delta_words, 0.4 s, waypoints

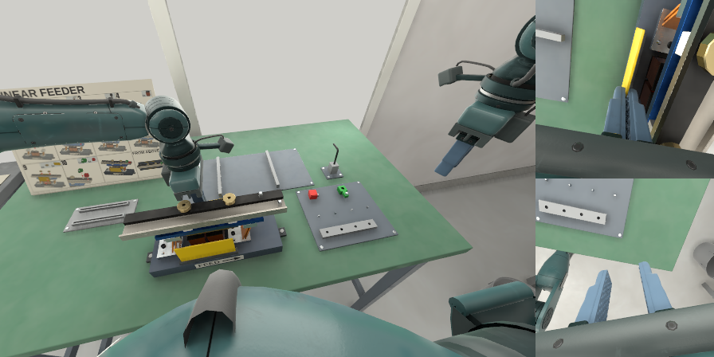R 345 256 294, -1 100 -1, 80 1 59, 34. L -155 376 298, 4 100 -2, 20 -3 -98, 2. Base. Head -11 45. Camera 488, 0 71 71, 100 0 0

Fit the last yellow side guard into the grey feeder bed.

R right 0 L down 1 near 3 tipright 1 close 2 B500500500
